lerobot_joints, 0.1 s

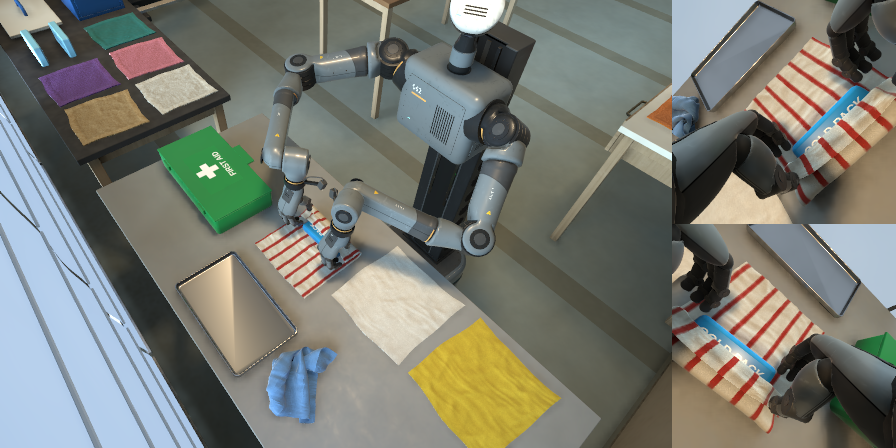R joints 70 51 -71 84 -102 76 -137, 541 -90 59, -47 -3 -88, 88 7 -47, 33, tips 17 22 124, 26 72 124, 6 72 125, -15 72 121. L joints 42 34 -43 104 49 -100 51, 537 86 56, -46 4 -89, -88 10 46, 33, tips 17 -22 124, 26 -71 125, 6 -72 125, -15 -72 121. Torso joints 631. Base. Camera 1004 603 1106, -40 -46 -80, -78 63 3
{"right_j1.pos": 69.8, "right_j2.pos": 51.2, "right_j3.pos": -71.2, "right_j4.pos": 84.5, "right_j5.pos": -101.6, "right_j6.pos": 75.9, "right_j7.pos": -136.8, "right_grip.pos": 34, "right_thumb_x.pos": 16.9, "right_thumb_y.pos": 22.0, "right_thumb_z.pos": 123.7, "right_index_x.pos": 25.8, "right_index_y.pos": 71.6, "right_index_z.pos": 124.5, "right_middle_x.pos": 5.6, "right_middle_y.pos": 71.6, "right_middle_z.pos": 124.7, "right_ring_x.pos": -14.8, "right_ring_y.pos": 71.6, "right_ring_z.pos": 121.3, "left_j1.pos": 42.2, "left_j2.pos": 34.2, "left_j3.pos": -43.0, "left_j4.pos": 103.7, "left_j5.pos": 48.6, "left_j6.pos": -99.5, "left_j7.pos": 50.9, "left_grip.pos": 35, "left_thumb_x.pos": 16.8, "left_thumb_y.pos": -21.9, "left_thumb_z.pos": 123.6, "left_index_x.pos": 25.7, "left_index_y.pos": -71.3, "left_index_z.pos": 124.8, "left_middle_x.pos": 5.6, "left_middle_y.pos": -71.9, "left_middle_z.pos": 124.8, "left_ring_x.pos": -14.8, "left_ring_y.pos": -71.6, "left_ring_z.pos": 121.3, "t1.pos": 631.0, "forward.pos": 0.0, "left.pos": 0.0, "turn_left.pos": 0.0}

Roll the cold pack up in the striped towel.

{"right_j1.pos": 70.2, "right_j2.pos": 51.8, "right_j3.pos": -71.1, "right_j4.pos": 86.0, "right_j5.pos": -102.1, "right_j6.pos": 75.8, "right_j7.pos": -136.2, "right_grip.pos": 35, "right_thumb_x.pos": 17.0, "right_thumb_y.pos": 21.3, "right_thumb_z.pos": 123.9, "right_index_x.pos": 25.7, "right_index_y.pos": 71.9, "right_index_z.pos": 124.7, "right_middle_x.pos": 5.6, "right_middle_y.pos": 71.9, "right_middle_z.pos": 124.3, "right_ring_x.pos": -14.3, "right_ring_y.pos": 71.7, "right_ring_z.pos": 121.2, "left_j1.pos": 41.9, "left_j2.pos": 34.8, "left_j3.pos": -42.7, "left_j4.pos": 105.6, "left_j5.pos": 48.3, "left_j6.pos": -99.7, "left_j7.pos": 51.1, "left_grip.pos": 35, "left_thumb_x.pos": 16.8, "left_thumb_y.pos": -21.3, "left_thumb_z.pos": 123.9, "left_index_x.pos": 25.8, "left_index_y.pos": -71.3, "left_index_z.pos": 124.8, "left_middle_x.pos": 5.6, "left_middle_y.pos": -72.5, "left_middle_z.pos": 124.8, "left_ring_x.pos": -14.3, "left_ring_y.pos": -71.7, "left_ring_z.pos": 121.2, "t1.pos": 631.0, "forward.pos": 0.1, "left.pos": 0.0, "turn_left.pos": 0.0}
